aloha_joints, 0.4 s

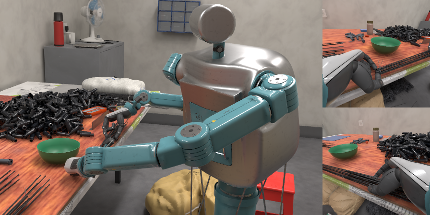R joints -37 13 52 137 69 -48 28, 329 -417 20, 45 49 -75, 74 -67 0, 15, tips 15 24 124, 16 62 124, 6 47 62. L joints 86 -2 -89 46 128 -42 -16, 560 -169 2, -52 -48 -71, -65 76 -3, 6, tips 17 -32 106, 18 -61 108, 6 -44 67. Torso joints 123. Camera 1037 902 553, -57 -78 -26, -81 58 4
[1.500, -0.040, -1.558, 0.809, 2.228, -0.725, -0.272, 0.06, 0.017, -0.032, 0.106, 0.018, -0.061, 0.108, 0.006, -0.044, 0.067, -0.638, 0.223, 0.910, 2.393, 1.201, -0.846, 0.496, 0.16, 0.015, 0.024, 0.124, 0.016, 0.062, 0.124, 0.006, 0.047, 0.062, 0.123]

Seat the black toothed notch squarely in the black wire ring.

[1.501, -0.047, -1.559, 0.804, 2.226, -0.724, -0.269, 0.04, 0.017, -0.032, 0.105, 0.018, -0.057, 0.107, 0.006, -0.044, 0.068, -0.634, 0.213, 0.900, 2.383, 1.203, -0.838, 0.489, 0.01, 0.018, 0.038, 0.121, 0.016, 0.057, 0.123, 0.006, 0.045, 0.062, 0.123]
